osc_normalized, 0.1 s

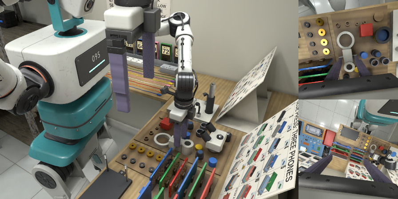R 383 -217 1256, 0 0 -100, 0 100 0, 128. L 428 80 859, 0 0 -100, 20 98 0, 52. Base. Camera 551 -603 1503, -29 78 -55, 94 33 -2

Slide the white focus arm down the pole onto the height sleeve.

[0.000, 0.000, 0.000, 0.000, 0.000, 0.000, -1.00, -0.001, 0.003, -0.021, 0.000, 0.000, 0.000, 0.19, 0.000, 0.000, 0.000]
